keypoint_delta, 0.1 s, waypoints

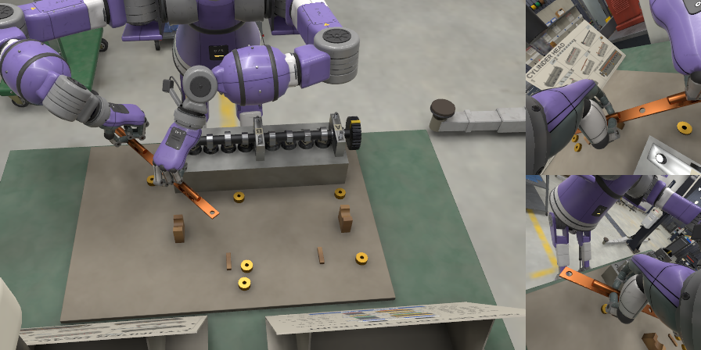R -291 872 846, 0 100 0, 81 0 59, 1, tips 18 35 106, 19 58 108, 7 45 63, -10 42 56. L -183 872 734, -1 100 -1, 49 1 87, 1, tips 16 -35 106, 19 -57 108, 7 -45 63, -10 -43 56. Base. Camera 1001, 1 76 65, 100 -1 0

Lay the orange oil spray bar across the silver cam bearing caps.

R560458499507500499493500501t502514492i503486491m500499500r500500500 L592457542495501500510501504t505486492i503513492m500500500r500501500 B501499500
